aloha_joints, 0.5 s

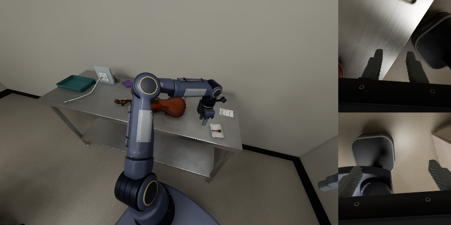R joints -4 -6 6 93 -19 96 9, 335 -271 337, 0 0 -100, 0 -100 0, 110. L joints 13 42 37 80 -44 77 -13, 535 172 136, -1 0 -100, -72 -70 1, 38. Torso joints 512. Base. Camera 38 49 678, 57 42 -71, 60 -80 0
[0.232, 0.730, 0.645, 1.398, -0.766, 1.342, -0.230, 0.35, -0.072, -0.101, 0.110, 1.624, -0.336, 1.677, 0.155, 1.00, 0.512, 0.000, 0.000, 0.000]

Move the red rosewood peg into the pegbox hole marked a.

[0.059, 1.081, 0.618, 0.989, -0.888, 1.394, -0.415, 0.35, -0.072, -0.103, 0.110, 1.627, -0.335, 1.676, 0.155, 1.00, 0.512, 0.000, 0.000, 0.000]
